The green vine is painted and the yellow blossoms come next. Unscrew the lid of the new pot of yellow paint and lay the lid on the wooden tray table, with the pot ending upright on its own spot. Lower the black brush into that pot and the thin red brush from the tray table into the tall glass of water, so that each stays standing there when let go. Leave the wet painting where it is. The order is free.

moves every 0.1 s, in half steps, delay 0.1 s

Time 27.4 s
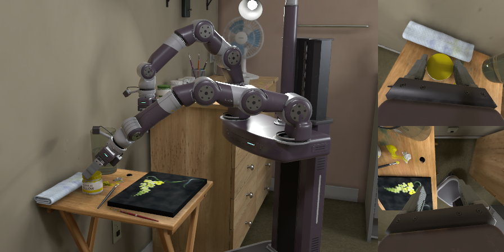C514 R456605668499600499517501599081e511510689 L411629608430571510514500599065e513557610

L504488500
hold
hold
L502498499
hold
hold
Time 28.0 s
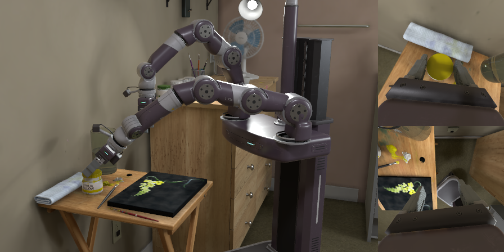C514 R456605668499600499517501599081e511510689 L411628608430571510514501599065e513556610

L502490499
L502482495
L502480481500496500500
L500486464500492500500
L497492448500488500500
L497498435500486500500
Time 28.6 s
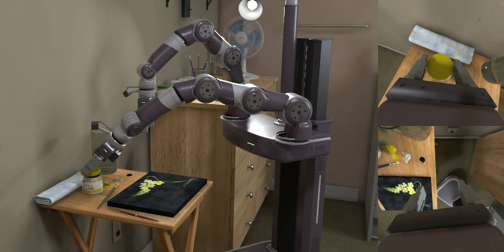C514 R456605668499600499517501599081e511510689 L410625603430571507511501599065e513556608

L497502426500484500500
L497506428500484500500
L496510433499484503500
L497520441498486501500
L500534464
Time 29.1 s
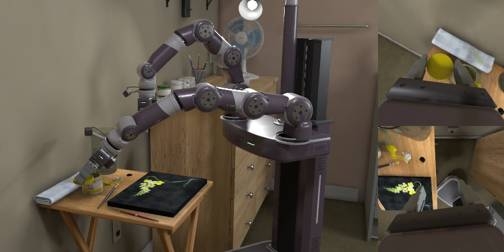C514 R456605668499600499517501599081e511510689 L408627584429571497496500600065e513565601

L501544484500496500500
L502550495
L502550499
L503542501499500503500
L503532501
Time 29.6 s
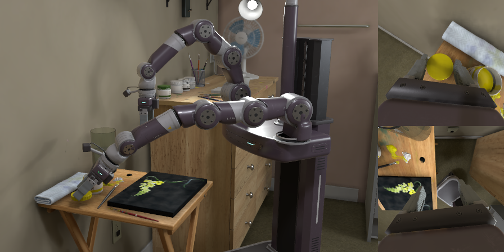C514 R456605668499600499517501599081e511510689 L408640581430571495494500600065e513579600

L503518501
L503510501
hold
hold
R505498520500506500500 L504498500500500500510
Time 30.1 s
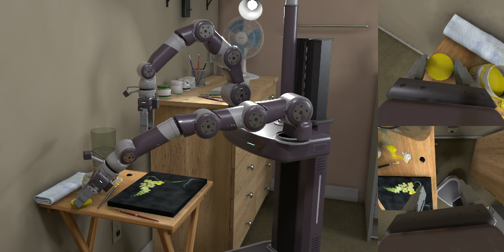C514 R456605668499600499517501599081e511510689 L408644581429570495494501600065e513583600

R510498542500512500500 L505498497
R512498570500522500500 L506494499
R513496594500530500500 L507486501
R515496606500532500500 L514474502499500498500
R517498610502532499500 L525462496498502496500
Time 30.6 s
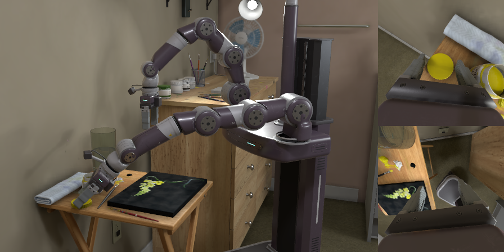C514 R459605685499600499534502594081e515507698 L408643580429571495494501600075e513576600

R515498606502532499500 L547460486498508492500
R513498594502528499500 L570468474498514483500
R510498564502520499500 L587478463496520475500
R506498535503512501500 L598488458495522471500
R503498514 L602496454495524471500
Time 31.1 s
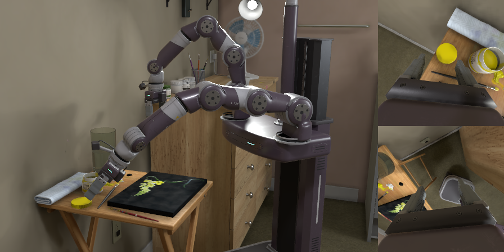C514 R462605708499600498556502583081e518506706 L424635574439579500505505600075e518554593

L604500453496524469460
L604500453496526469460
L604502453494526470460
R503498501 L606504452494524470482
L604502453494524470500
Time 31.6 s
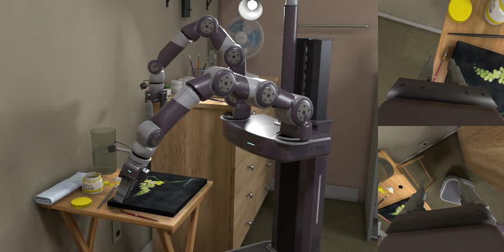C514 R462605709499600499557501582081e518506706 L451635561463593506529506595017e525544584

L599500453494524470500
L592502456495522471500
L569500468496516478500
L542500481497508486500
L520500490498504492500
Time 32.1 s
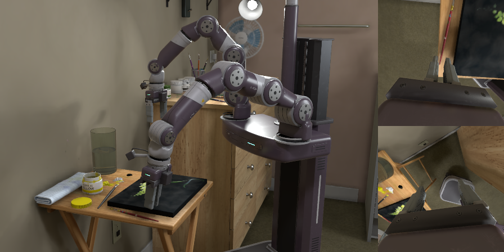C514 R462605709499600500557501582081e518505706 L473636551485599506547502588017e530541579

hold
hold
L503498501
L503500501
L499514503
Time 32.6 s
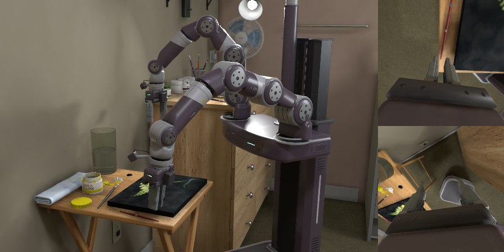C514 R462605709499600500557501582081e518505706 L475636550488599506548501588017e530541579

L497530504
L497534504
L499532503
L501526502
L501522502
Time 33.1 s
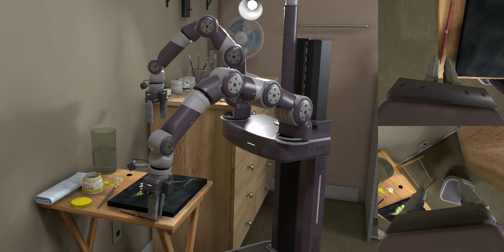C514 R462605709499600500557501582081e518505706 L474644551488599506548501588017e528547578

L500516500
L502510499
hold
hold
hold
L501498502500500500483
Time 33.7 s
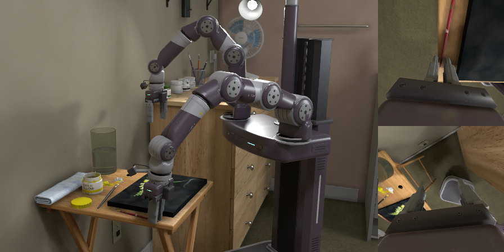C514 R462605709499600500557501582081e518505706 L474647551488599506548501588017e527549578

hold
hold
L502498499
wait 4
L501496502
L501492502
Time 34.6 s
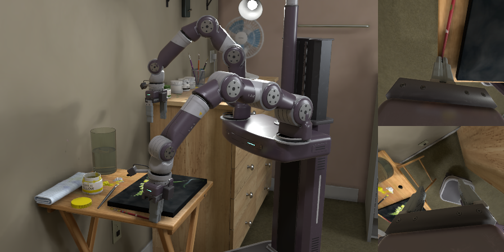C514 R462605709499600500557501582081e518505706 L474647551488599506548501588002e527549578

L502480499
L502462499
L503458501
L503474501
L501488502
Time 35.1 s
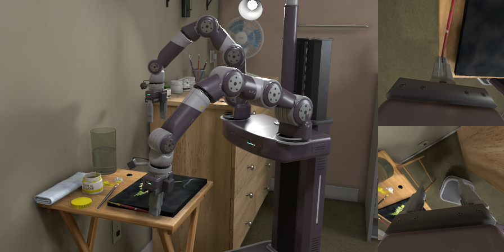C514 R462605709499600500557501582081e518505706 L474640551488599506548501588002e529544579

L500496500
hold
hold
hold
L496490511496504502500
L488478521490512503500
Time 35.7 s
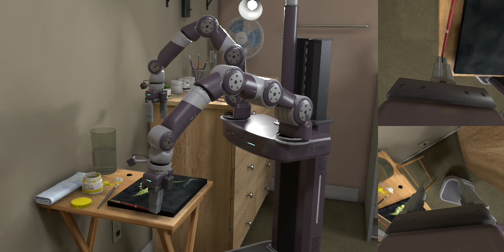C514 R462605709499600500557501582081e518505706 L474639551488599506548501588002e529543580

L481462534483520502500
L475454544479524504500
L470448551478526504500
L469448554475528504500
L470448553475530504500
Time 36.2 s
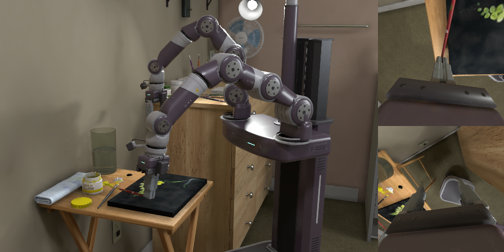C514 R462605709499600500557501582081e518505706 L467629562484598491564517574002e528532593

L470446553477530503500
L470446551478528504500
L470448551476528505500
L470448551475528504500
L469446554475528504500
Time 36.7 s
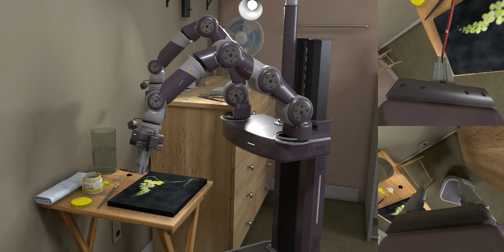C514 R462605709499600500557501582081e518506706 L458615576475593474581535548002e530524607

L467444555476528505500
L469446554476528505500
L470446551478528504500
L468446552478528504500
L467446555475530504500
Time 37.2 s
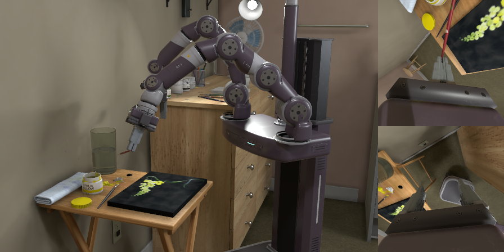C514 R462605709499600500557501582081e518506706 L449600591463585462588546516002e532520618

L469446554475530504500
L469446554476528505500
L469444554476528505500
L469444554476528505500
L468444556476530505500
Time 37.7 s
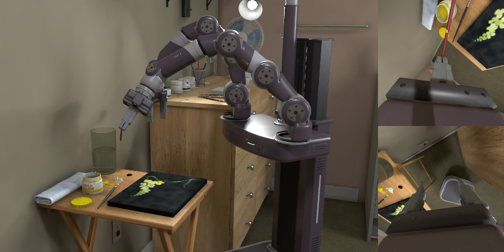C514 R462605709499600500557501582081e518506706 L440586606448573455585549481002e534519627

L468446556476530505500
L468446556476528505500
L468444556476528505500
L468444556476528505500
L468446556476530505500
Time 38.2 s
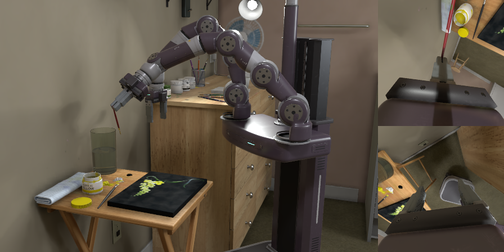C514 R462605709499600500557501582081e518506706 L431571622433560455574544448002e535519634

L470450555478530504500
L470458557476528505500
L469468558476528505500
L467476559476530505500
L469480558476530505500
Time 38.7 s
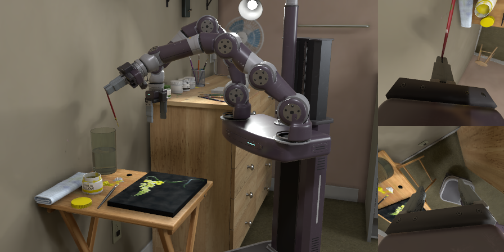C514 R462605709499600500557501582081e518506706 L422560638420548463555531422002e533523639

L471482559476530505500
L469484560476530505500
L471486559476528505500
L471488555478528504500
L479490544484522504500
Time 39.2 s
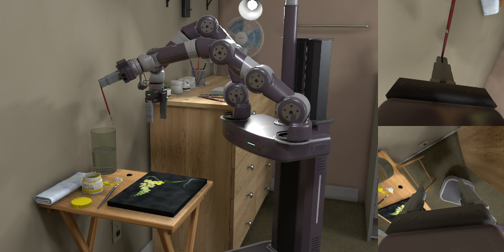C514 R462605709499600500557501582081e518505706 L413556654410537476530512406002e529529644

L487494529488514504500
L496496513495508503500
L500498504
hold
hold
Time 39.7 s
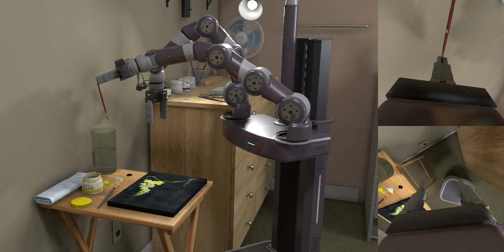C514 R462605709499600500557501582081e518505706 L410556660408534482521506402002e528532645

L504514498
L504536498
L504560498
L504576498
L504586498
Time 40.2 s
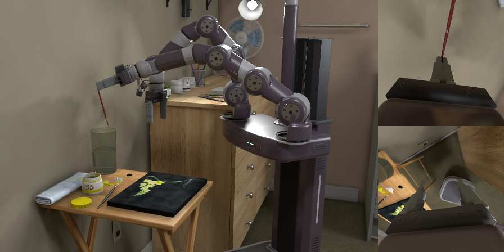C514 R462605709499600500557501582081e518506706 L410566660408534482521506402002e527534645

L502588499
L502588499
Re498502501 L502586499e479538508
L504576498
L504560498
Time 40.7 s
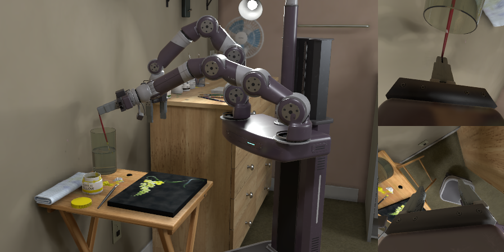C514 R462605709499600499557501582081e518506706 L410590660408534482521506402002e522544647

L502542499
L502526499
L504514498
L504506498
L504502498
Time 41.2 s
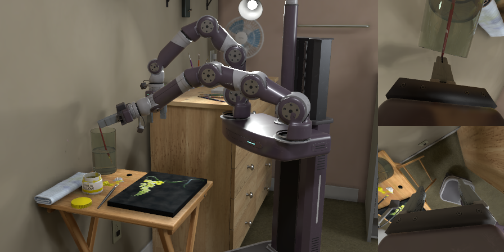C514 R462605709499600500557501582081e518506706 L410599660408534482521506402002e521548648

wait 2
L502496499
hold
L502498499498500501532
L504498498500500500500
R504498500
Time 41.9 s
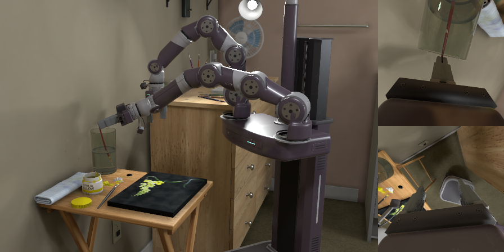C514 R462605709499600500557501582081e518506706 L410599660408534482521505402026e521548648

L506496499
L509496500
L520486504
R502498495499500498500 L533476504
R498500479497504499500 L548470498
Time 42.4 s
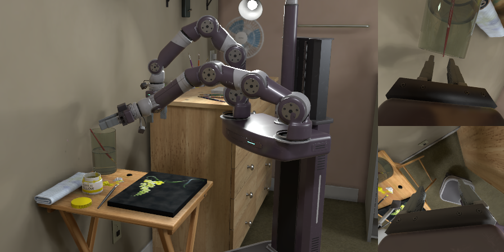C514 R462605709499600499557501582081e518506706 L413598660408534482521506402034e523544648

R492506457496510500500 L559474488500496500500
R484510428491518500500 L564488463500490500500
R478516406488524499460 L564502437500486500500
R473518393487526497460 L565514419500484500500
R474518390486526498460 L565522412500482500500
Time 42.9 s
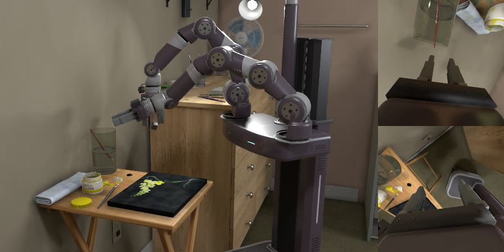C514 R458608692500600493568505573054e511509700 L428595651409534476527506404034e531531644

R476518389484526499477 L567526406500482500500
R476516389487526500500 L568526408500482500500
R473516388487526500500 L567528406500480500500
R473516388484526499500 L567528406500480500500
R474518390484528499500 L567530406499482498500
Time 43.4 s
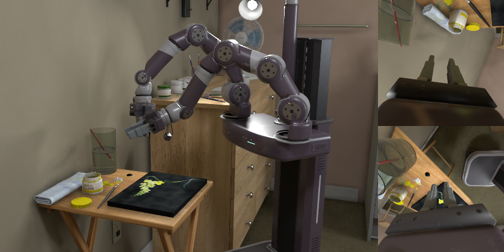C514 R450614662498598481584512554018e502516688 L445602626414534462542507410034e535527636

R472518391486528498500e486516476 L568528408499482498500e519508466
R472516389487526500500 L570528407500480500500
R473516388486526498500 L568528408500480500500
R472516389484526499500 L560524419500482500500
R472516389485528501500e487524473 L550520435498486501500e550532471
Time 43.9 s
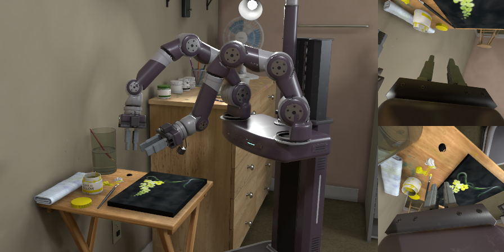C514 R441619633494595470594515530018e495527675 L463610602421534449556506417034e541530627

R472516389485528501500e489518470 L533512459e539526480
R472518389486526498500 L515504481500496500500e518512491
R470520390486526498500
R472522394486526498500
R473528402487524500500 L503496501
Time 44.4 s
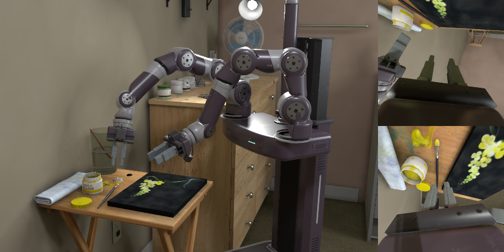C514 R433624604487591461599516504018e490542660 L468613594423534445560506420034e546534624

R476540411487522500500
R483540435489516501500
R491534460492510502500
R496518482
R497504495498502501500
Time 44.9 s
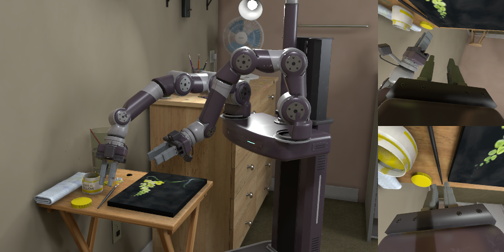C514 R428634586482588456598514488018e489559653 L468613594423534445560506420034e546533624

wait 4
L501498502
hold
hold
L500498500
hold
hold
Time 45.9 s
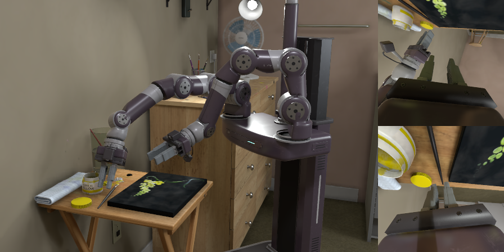C514 R428634586481588456598515487018e488560653 L468613594423534445560506420034e546533624

R500512496
R497528490
R497534490
R498532492e501552497 Le497500499
R501526497
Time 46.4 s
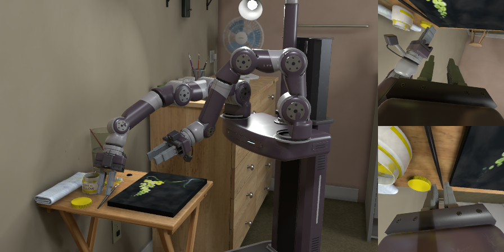C514 R427641583481588456598514487018e488569652 L468613594423534445560506420034e546533624

R503522501
R500512500
R503510501
R503506501
hold
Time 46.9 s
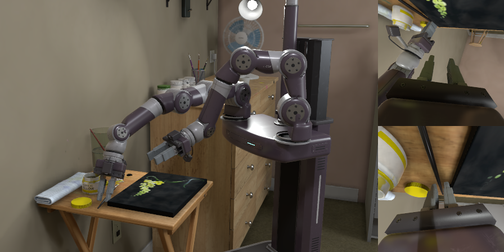C514 R427645583481588456598515487018e488573652 L468613595423534445560506420034e546533624

hold
R501500502500500500483
hold
hold
R503498501
